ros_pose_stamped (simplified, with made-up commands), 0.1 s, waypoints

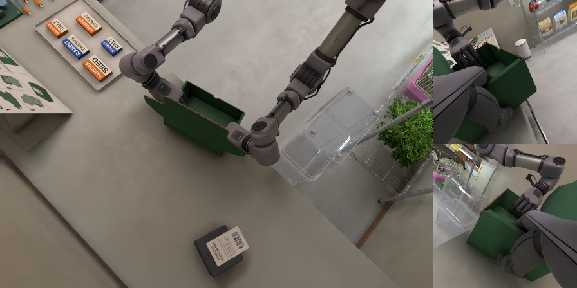R 558 -67 880, -10 18 -98, -19 96 20, 13, tips 15 37 121, 22 64 124, 5 65 124, -13 66 121, -32 66 109. L 513 161 867, -13 -11 -99, 0 99 -11, 3, tips 17 -39 122, 21 -58 125, 5 -56 124, -11 -53 121, -30 -59 109. Base. Camera 938 244 1961, -31 -9 -95, -63 77 13
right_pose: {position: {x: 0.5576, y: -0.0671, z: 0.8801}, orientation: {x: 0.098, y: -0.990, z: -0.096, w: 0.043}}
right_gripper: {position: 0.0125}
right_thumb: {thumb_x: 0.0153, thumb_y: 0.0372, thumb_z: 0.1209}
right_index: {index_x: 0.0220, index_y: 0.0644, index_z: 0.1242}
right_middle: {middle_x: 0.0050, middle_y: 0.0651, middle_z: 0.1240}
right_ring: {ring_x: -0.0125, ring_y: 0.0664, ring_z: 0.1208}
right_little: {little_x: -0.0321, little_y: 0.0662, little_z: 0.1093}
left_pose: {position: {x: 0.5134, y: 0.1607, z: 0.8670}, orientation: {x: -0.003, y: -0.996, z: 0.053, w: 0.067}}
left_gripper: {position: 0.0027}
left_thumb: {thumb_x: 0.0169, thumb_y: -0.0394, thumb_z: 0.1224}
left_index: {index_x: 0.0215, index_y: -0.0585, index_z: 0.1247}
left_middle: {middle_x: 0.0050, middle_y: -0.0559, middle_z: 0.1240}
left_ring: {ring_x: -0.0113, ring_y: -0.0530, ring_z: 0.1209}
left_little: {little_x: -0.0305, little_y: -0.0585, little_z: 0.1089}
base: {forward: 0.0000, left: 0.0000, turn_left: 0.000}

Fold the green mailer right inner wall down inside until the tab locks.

right_pose: {position: {x: 0.5564, y: -0.0679, z: 0.8801}, orientation: {x: 0.098, y: -0.990, z: -0.090, w: 0.043}}
right_gripper: {position: 0.0005}
right_thumb: {thumb_x: 0.0184, thumb_y: 0.0595, thumb_z: 0.1111}
right_index: {index_x: 0.0203, index_y: 0.0477, index_z: 0.1185}
right_middle: {middle_x: 0.0050, middle_y: 0.0564, middle_z: 0.1213}
right_ring: {ring_x: -0.0127, ring_y: 0.0641, ring_z: 0.1201}
right_little: {little_x: -0.0323, little_y: 0.0641, little_z: 0.1094}
left_pose: {position: {x: 0.5084, y: 0.1597, z: 0.8574}, orientation: {x: -0.001, y: -0.996, z: 0.050, w: 0.076}}
left_gripper: {position: 0.0000}
left_thumb: {thumb_x: 0.0195, thumb_y: -0.0675, thumb_z: 0.1082}
left_index: {index_x: 0.0204, index_y: -0.0396, index_z: 0.1173}
left_middle: {middle_x: 0.0050, middle_y: -0.0481, middle_z: 0.1205}
left_ring: {ring_x: -0.0114, ring_y: -0.0500, ring_z: 0.1202}
left_little: {little_x: -0.0314, little_y: -0.0582, little_z: 0.1089}
base: {forward: 0.0005, left: 0.0000, turn_left: 0.000}
